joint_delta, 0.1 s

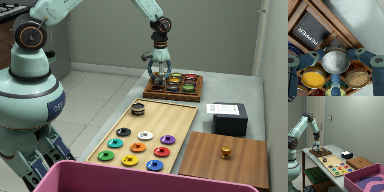R joints -36 40 95 -8 38 -68, 415 319 849, 1 1 -100, -33 94 0, 47, tips 0 -32 146, 27 15 146, -27 15 146. Torso joints 271. Base. Camera 764 -1198 1484, -25 87 -42, 96 27 0

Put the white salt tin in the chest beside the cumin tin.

R500503500499496501485t500510497i489492496m512493496
